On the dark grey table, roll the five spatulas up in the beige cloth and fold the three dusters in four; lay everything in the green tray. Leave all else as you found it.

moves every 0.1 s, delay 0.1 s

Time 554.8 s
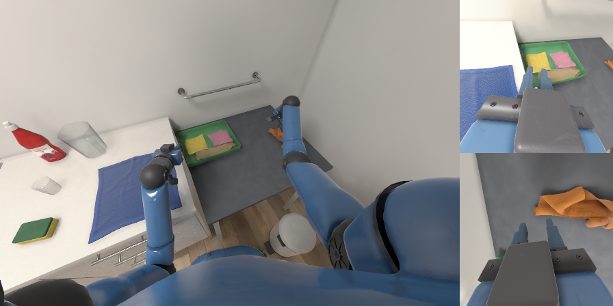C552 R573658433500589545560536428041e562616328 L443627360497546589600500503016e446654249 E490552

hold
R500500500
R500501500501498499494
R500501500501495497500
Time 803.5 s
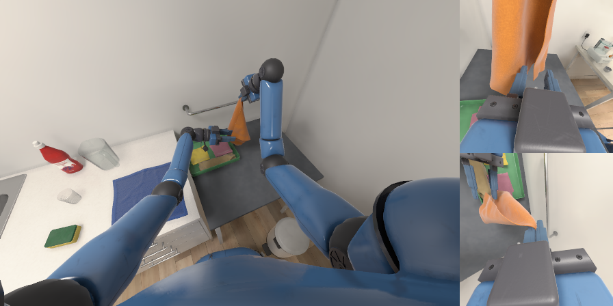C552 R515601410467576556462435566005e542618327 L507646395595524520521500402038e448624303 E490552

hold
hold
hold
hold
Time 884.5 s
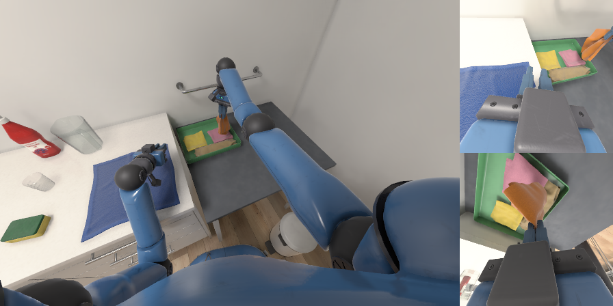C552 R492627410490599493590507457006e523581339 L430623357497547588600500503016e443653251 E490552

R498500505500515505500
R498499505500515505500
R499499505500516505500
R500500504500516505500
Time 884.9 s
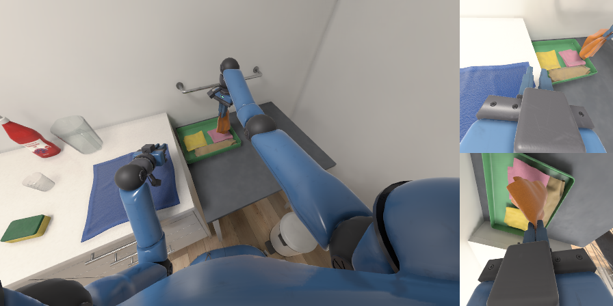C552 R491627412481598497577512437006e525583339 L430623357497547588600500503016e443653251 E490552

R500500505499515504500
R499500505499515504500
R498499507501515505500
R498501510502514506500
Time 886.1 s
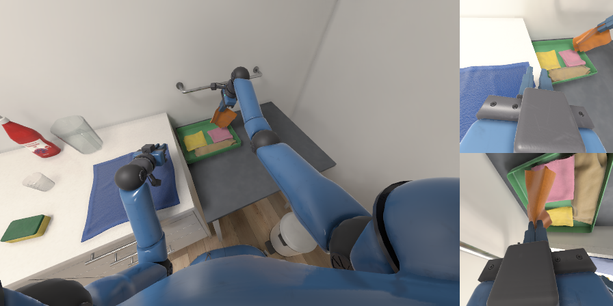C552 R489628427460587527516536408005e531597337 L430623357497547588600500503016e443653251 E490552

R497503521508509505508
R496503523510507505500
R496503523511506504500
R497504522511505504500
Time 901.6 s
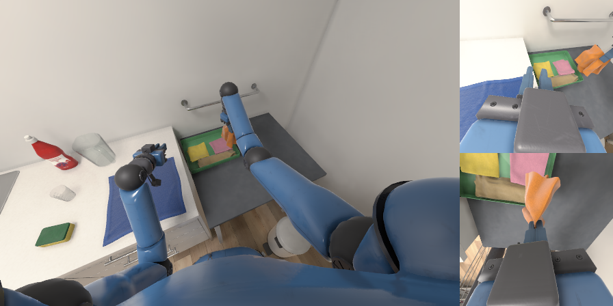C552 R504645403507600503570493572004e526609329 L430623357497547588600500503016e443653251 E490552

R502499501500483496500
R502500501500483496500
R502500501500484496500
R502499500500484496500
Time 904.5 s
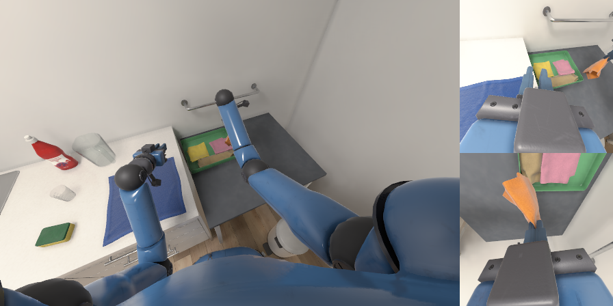C552 R509644405523594525440493580004e524618322 L430623357497547588600500503016e443653251 E490552

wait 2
L509501503501503500540
L520503506501506500540
L530504510500510500540
L538505513500513500540
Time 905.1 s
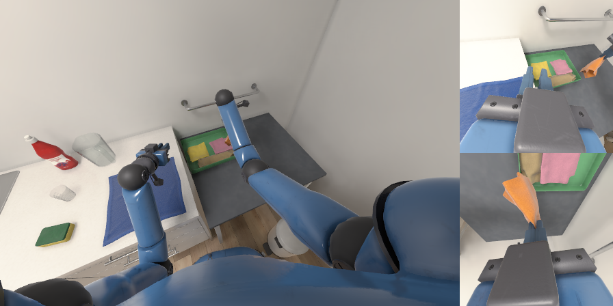C552 R509644405523594525440493580004e524618322 L434624358501546589600500499016e443653251 E490552

L541505514501514500540
L541506514501514500531
L541506513501514499500
L541505513501514499500
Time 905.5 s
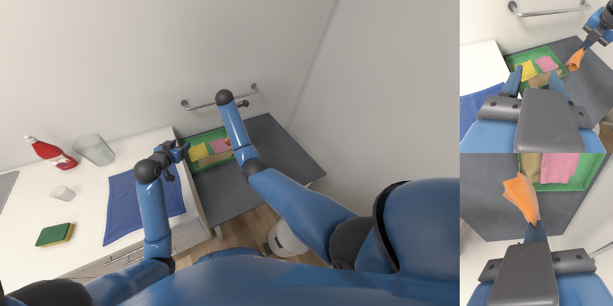C552 R509644405523594525440493580004e524618322 L451626364519545587598500478059e444653254 E490552

L541505513501514500500
L540507513501514500500
L536513514502514499500
L532520516502513499500
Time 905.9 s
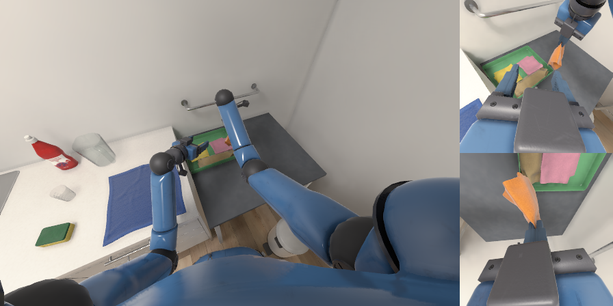C552 R509644405523594525440493580004e524618322 L469629370537544582591500458070e446652259 E490552

L530524516501513499500
L528523515501512499500
L522519513502510499500
L516514509501507499500
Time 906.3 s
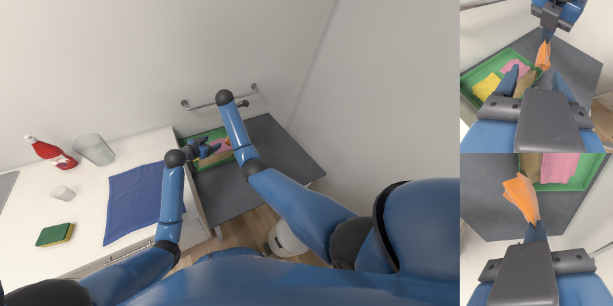C552 R509644405523594525440493580004e524618322 L483639378553542574581500441070e448650263 E490552

L508506504500504500500
R500499499
hold
L500500499
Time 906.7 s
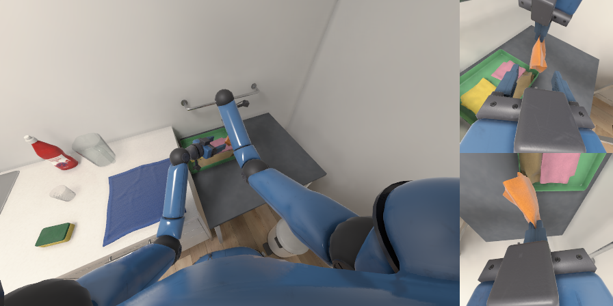C552 R509644405522594525440493580004e524618322 L488643380559541570577500436070e448650265 E490552

hold
hold
R501497501501500498500 L502500502501500499500
R502494502502500497500 L504501503502500498500
R503492503503500495500 L506502505503500497500
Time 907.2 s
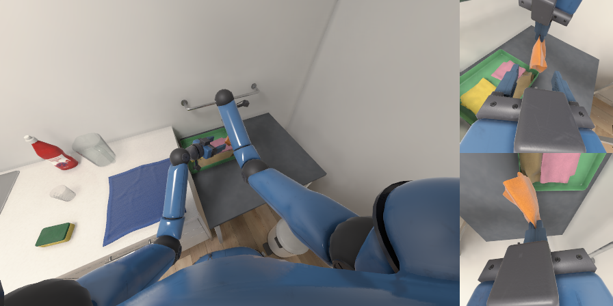C552 R509643405524594525440493580004e524618322 L488643380559540570577500436070e448650265 E490552

R504489503504500493500 L507503506504499497500
R505488504505500492500 L508503507505499497500
R505488504505501492500 L508503507504500497500
R504488504505501492500 L509502507504500496500
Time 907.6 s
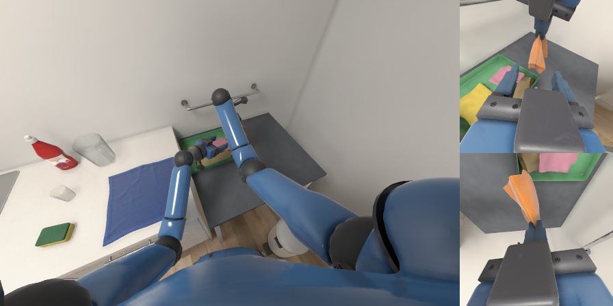C552 R511639407532590531440495580004e522618321 L491644383560533573577500436070e449650265 E490552

R504488504505500492500 L509502507505499496500
R504488504504500493500 L508503506504499496500
R504488504504500493500 L508503506504500497500
R503491503504500494500 L507502505504500498500
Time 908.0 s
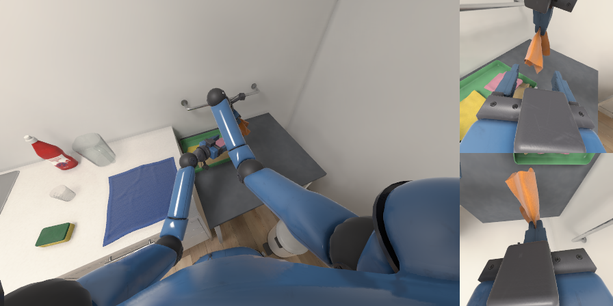C552 R513634409543583536440496580004e520617321 L495645386561525575578500437070e449650265 E490552

R502494502503500496500 L504502504502499498500
R502496500 L502500502
R501498500500500499500
hold
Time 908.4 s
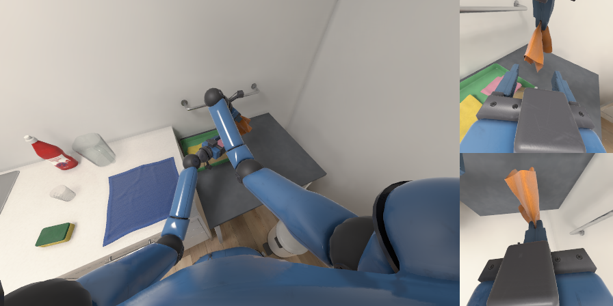C552 R514631410548578540440496580004e519617321 L497646388561521576578500438070e450649266 E490552

hold
hold
hold
hold
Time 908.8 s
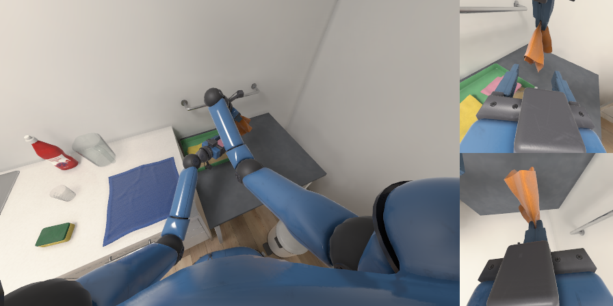C552 R514631410548578539440497580004e519616321 L497646388561521576578500438070e450649266 E490552

hold
R500500499500503502500 L494497493501502500495
R499501499501506504500 L487494487501503500500
R499501500501509507500 L479490480501505499500
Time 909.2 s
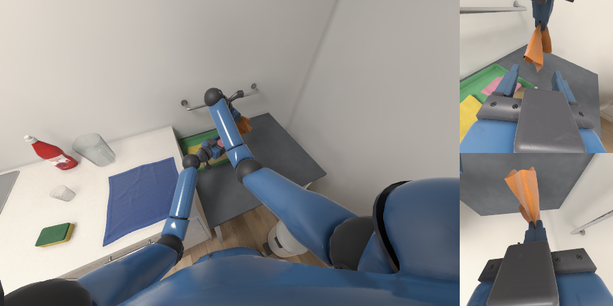C552 R514631410548579539441496581004e519616321 L496646387562521576577500437070e449650265 E490552

R498501500501512509500 L473486476501506499495
R498501500501513510500 L472484479502508498495
R498501500501513510500 L473483485503510497495
R498501501501513510500 L473481493503512496495
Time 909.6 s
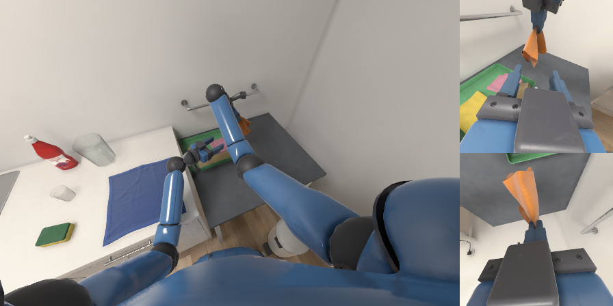C552 R513632410544584532457488589004e519613324 L485640378569518570571500430060e446651260 E490552

R498502501501514510500 L474480500504514495495
R498502501501514509500 L475481504504515494495
R498501500501513509500 L476483507504515494500
R498502499502513510500 L478487513504514494500
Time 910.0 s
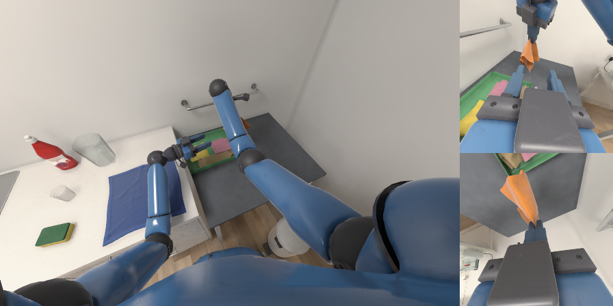C552 R512633410537589525479482596004e520609327 L474632377583509555556500417050e439648269 E490552

R498501499502513509500 L481491518503514495500
R498501499501511507500 L485493517502511496500
R498500499500508505500 L489495514501508497500
R499500499500507504500 L491497511501507497500
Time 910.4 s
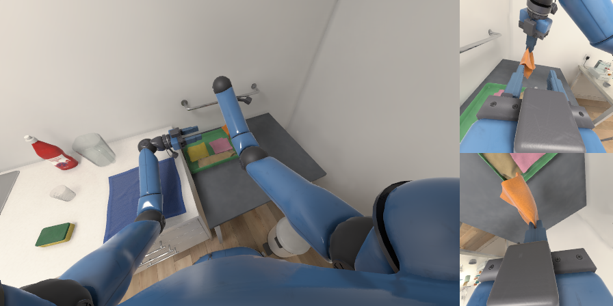C552 R511634410529593521500478598004e522608328 L465628383593499538538500407050e432639285 E490552

R499500499501508505500 L491496510501507497500
R499500499502510506500 L490496510501507497500
R498501498502513508500 L491497510501507498500
R498501498501514509500 L494498506501504499500
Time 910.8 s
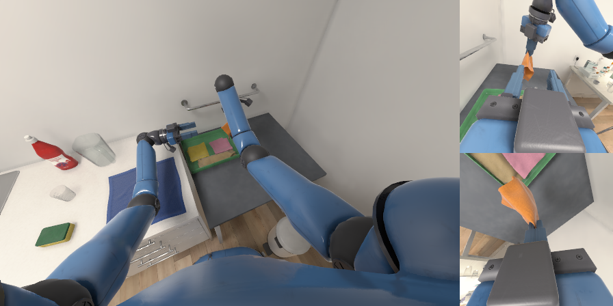C552 R511634410525595519514477596004e523607329 L461626388596494527527500404050e428629296 E490552

R498501499501514509500
R498500499501514509500
R497500498502514509500
R497501498502514509500
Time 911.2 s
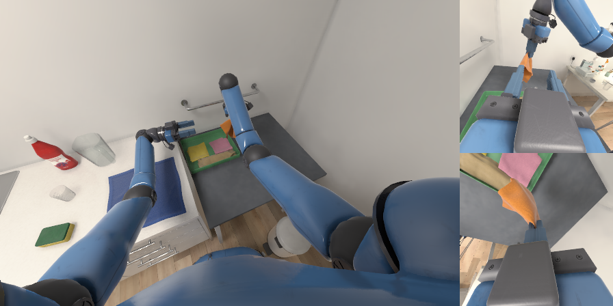C552 R510634409515597516537479590004e525607329 L459626390597493523523501403050e426625300 E490552

R498501499501513508500
R498500500501514508500
R497500499501515508500
R497500498501515507500
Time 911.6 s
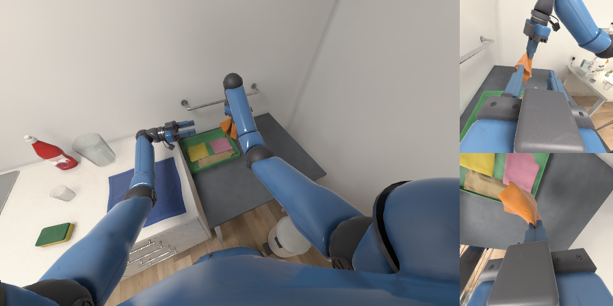C552 R509635409506598516558483580004e527609329 L459626390597493524524501403050e426625300 E490552

R498499498501515506500
R497498498500515506500
R497498499500515507500
R497498499500515507500
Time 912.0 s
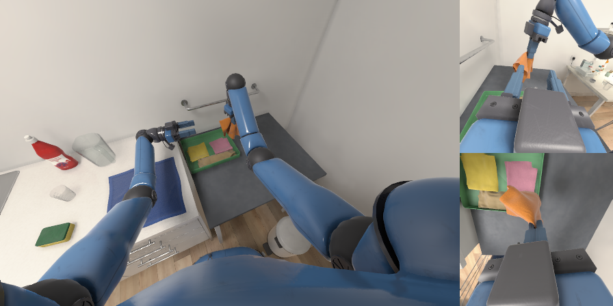C552 R507635408500599517576489564004e529610329 L459626390597493524524501403050e426625300 E490552

R497499498500515506500
R497499498501515506500
R497499499501515506500
R497498499500515507505
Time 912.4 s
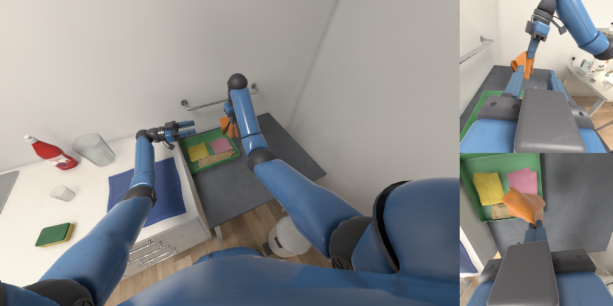C552 R506634408495598518590497544004e530612328 L459626390597493524524501403050e426625300 E490552

R498498499500515507500
R498498498499515507500
R497498498498515507500
R497497498497514507500
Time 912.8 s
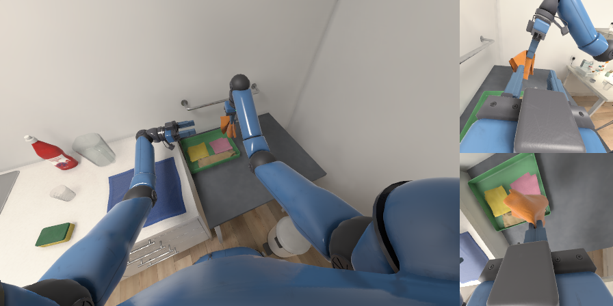C552 R505634407489597520597507522003e531614328 L459626390597493524524501403050e426625300 E490552

R496496498496514507500
R496496498496514507500
R496497498496514507500
R496497498496514507500
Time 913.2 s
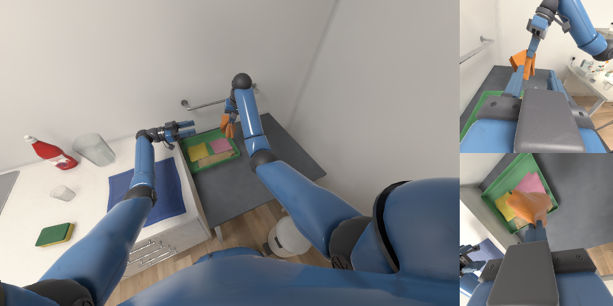C552 R503632406483597517598518500003e532613328 L459626390597493524524501403050e426625300 E490552

R497496498496514507500
R497496498496515507500
R496496498496515507500
R496496499496514507500
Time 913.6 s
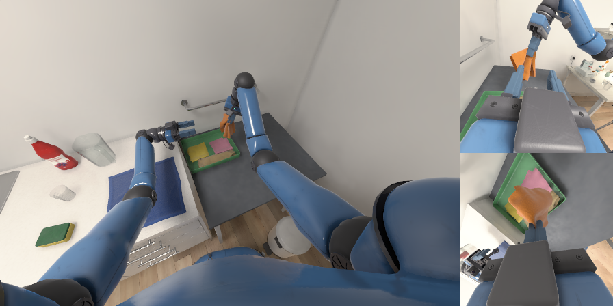C552 R501631406476596516593527477003e533613328 L459626390597493524524501403050e426625300 E490552

R496496498496513508500
R497495497494512508500
R497494496492512509500
R497494496492511509500
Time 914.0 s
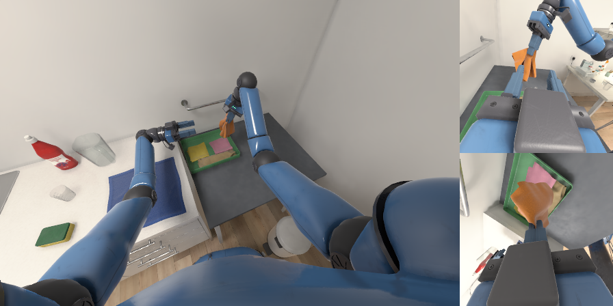C552 R500629405468594515583535456003e534614328 L459626390597493524524501403050e426625300 E490552

R497494496492511509500
R497493496491511509500
R497493495491511509500
R496493495492511509500
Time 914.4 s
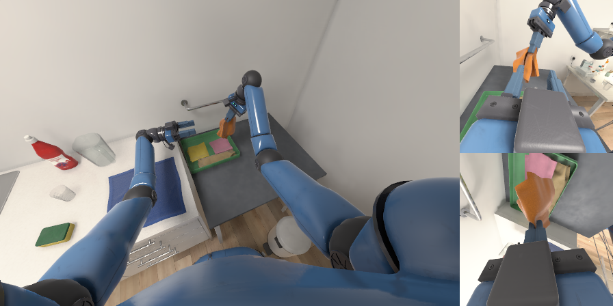C552 R498627403458590509568539438003e537613329 L459626390597493524524501403050e426625300 E490552

R497493496492511509500
R497492496491510509500
R496492495491510509500
R496492494491510509500
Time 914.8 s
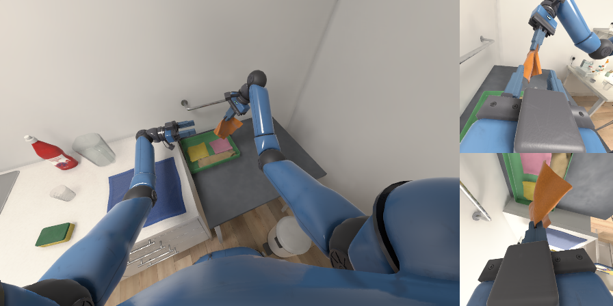C552 R497623401447584506552538423003e539614330 L459626390597493524524501403050e426625300 E490552

R496491493490509509500
R496490493490509509500
R496490493490509509500
R495490493489509510500
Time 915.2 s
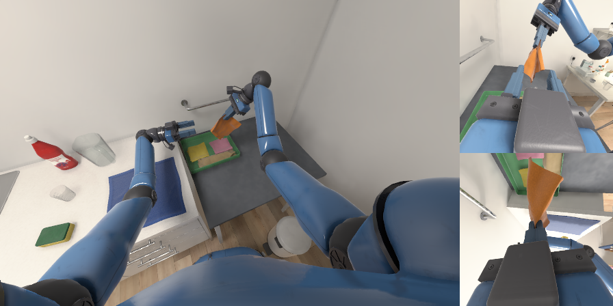C552 R495620399436577502534531411003e542615329 L459626390597493524524501403050e426625300 E490552

R496490494490509509500
R497492495492507507500
R498494496494505505500
R498496497497502503500
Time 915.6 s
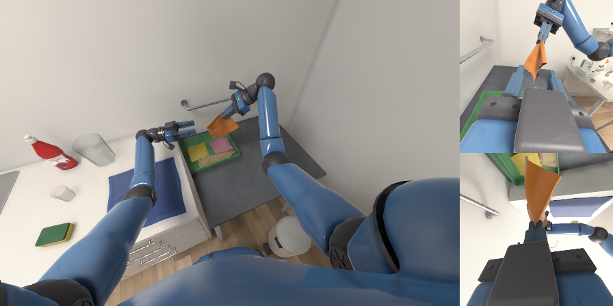C552 R493616396427568501519521404003e544617328 L459626390597493524524501403050e426625300 E490552

R499499499
hold
hold
hold
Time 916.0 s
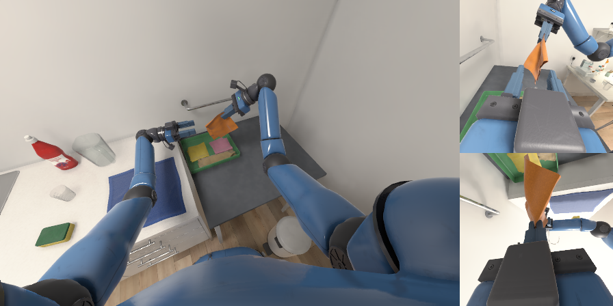C552 R493615395425566500517519403003e544617328 L459626390597493524524501403050e426625300 E490552

hold
hold
hold
hold
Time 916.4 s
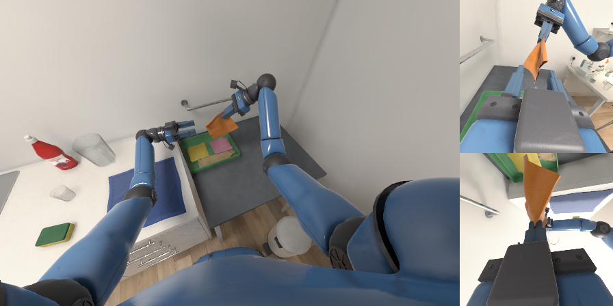C552 R493615396425567500517519403003e544617328 L459626390597493524524501403050e426625300 E490552

hold
hold
hold
hold
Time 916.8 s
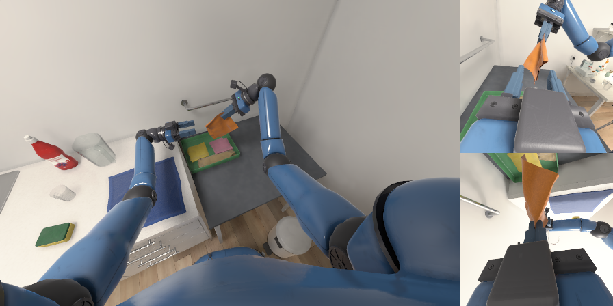C552 R493615396425567500517519403003e544617327 L459626390597493524524501403050e426625300 E490552

hold
hold
hold
hold
L504499499500499500495
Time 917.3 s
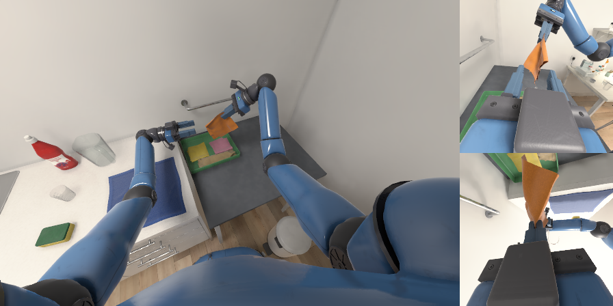C552 R493615396425567500517519403003e544617328 L459626390597493524524501403050e426625300 E490552

L509498497500498500500
L510497496500497500500
L510497496500497500500
L510497495500497500500
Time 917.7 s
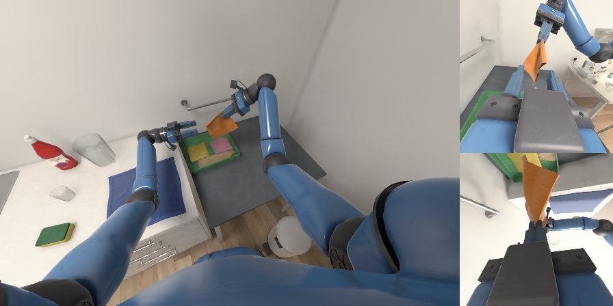C552 R493615396425567500517519403003e544617327 L462625389596493526526500404050e428629297 E490552

L509497496500497500495
L509497496500497499500
L510497496500497499495
L510498496499497500500
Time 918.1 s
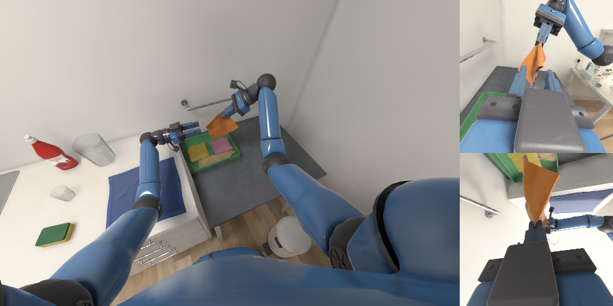C552 R493615396425567500517519403003e544617328 L466624387595493531531500405040e431634292 E490552

L510497497500498500495
L511498499500499500500
L512498502
L512499504
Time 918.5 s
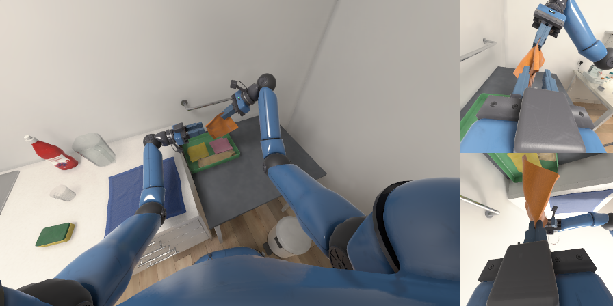C552 R493615396425567500517519403003e544617328 L471623386594493534534500406030e434636289 E490552

L512499505
L512499505
L512498504
L511498503
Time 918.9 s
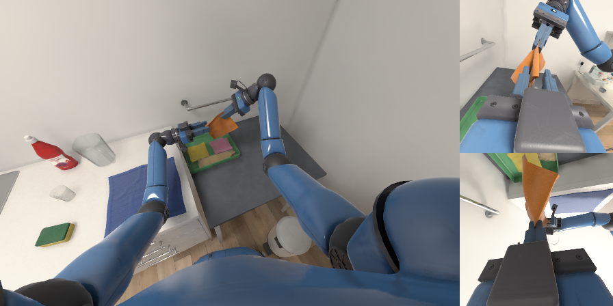C552 R493615396425567500517519403003e544617327 L476623388594493534534500406030e436636290 E490552

L509499503
L506500502
L504499501
hold
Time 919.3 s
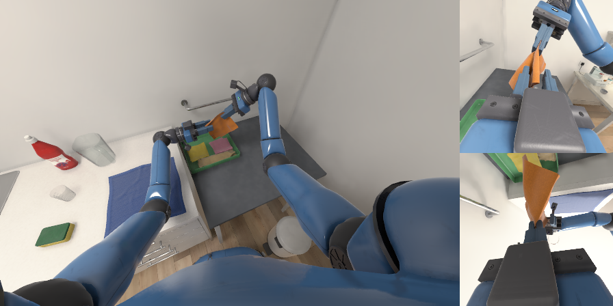C552 R493615396425567500517519403003e544617328 L480622390594493534534500406030e437635291 E490552

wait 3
L500500500500500500470
L499500501
L499500501
L499500501
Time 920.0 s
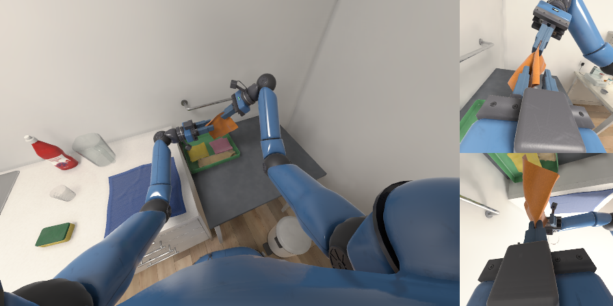C552 R493615396425567500517519403003e544617328 L481622390594493534534500406030e437635292 E490552

hold
hold
hold
hold
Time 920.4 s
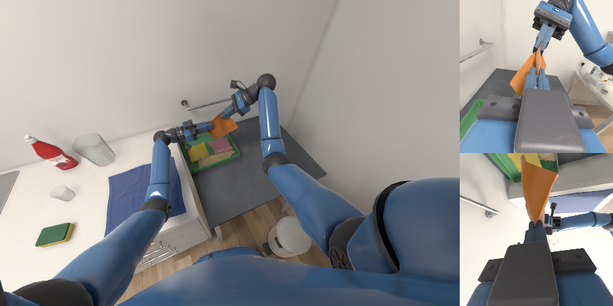C552 R493615396425567500517519403003e544617327 L480622391594493534534500406006e437635292 E490552

hold
hold
L500500500501500500500
hold
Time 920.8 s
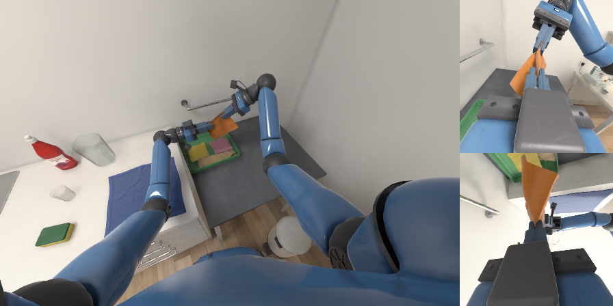C552 R493615396425567500517519403003e544617328 L480622391594493534534500406006e437635292 E490552

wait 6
R500499500500500500540
R500499500500500500540
R500500499500501500540
R500500499500501500540
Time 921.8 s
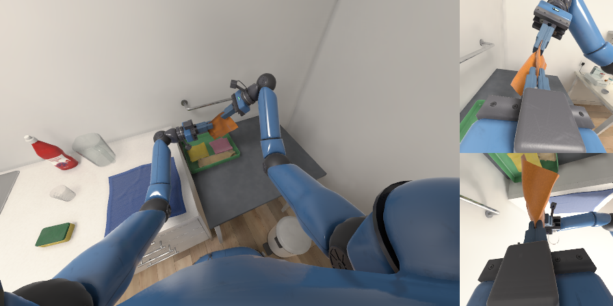C552 R493615396425567500517519403008e544617328 L480622391594493534534500406006e437635292 E490552

R500499500500500500530
R500499500
hold
hold
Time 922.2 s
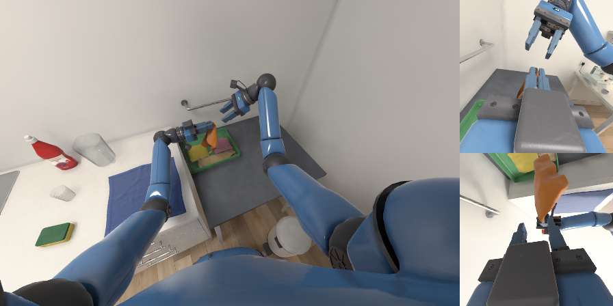C552 R493615396425567500517519403045e544617327 L480622391594493534534500406006e437635292 E490552

hold
hold
R501499500 L500499500499500500500
R505499501 L500499500496500499500
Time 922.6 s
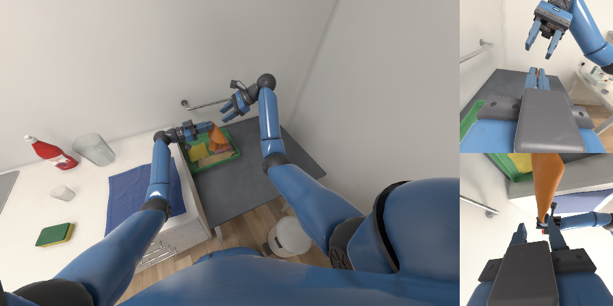C552 R493615396425567500517519403045e544617327 L480622391594493534534500406006e437635292 E490552

R509498502 L500499499493500498500
R511497503503497500500 L500500499491501497500
R512496503507494500500 L500500499490501497500
R512497503508493500500 L500499500489501498500
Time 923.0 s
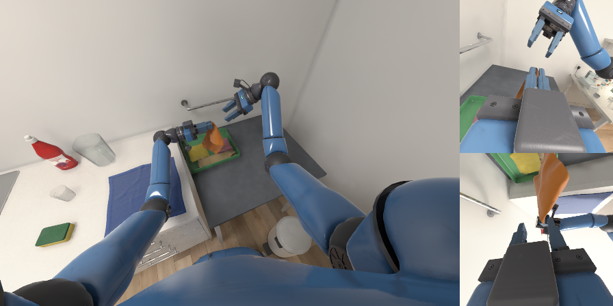C552 R497614397425566500520522405045e546617328 L480622391594494534533488406006e437635292 E490552

R511497503508493500500 L500499500489501498500
R511497503509493500500 L499499499490501498500
R512497503510492500500 L499499499489501498500
R511497503510492501500 L500499499488501499500
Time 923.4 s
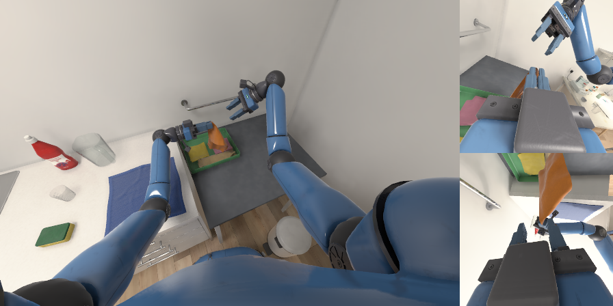C552 R502613398425566501530535411045e548615329 L480622390594496533531472409006e437634292 E490552

R511497503510492501500 L500499499489500499500
R512497503511492500500 L499498499488500499500
R511497503512491500500 L499499499488500499500
R506498501512491500500 L499499499488500499500
